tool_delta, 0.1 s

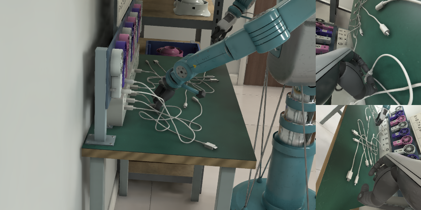R 285 504 1934, -33 92 23, -57 0 -82, 15, tips 18 26 106, 17 68 108, 7 43 74. L 23 594 1388, -50 87 -5, 10 0 -100, 4, tips 18 -33 106, 18 -60 108, 6 -43 74. Base. Camera 605, 2 39 92, 100 -6 0

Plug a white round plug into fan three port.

R500500500500500500501t500500500i500500500m500500500 L500500500500500500497t500499500i500505500m500500500
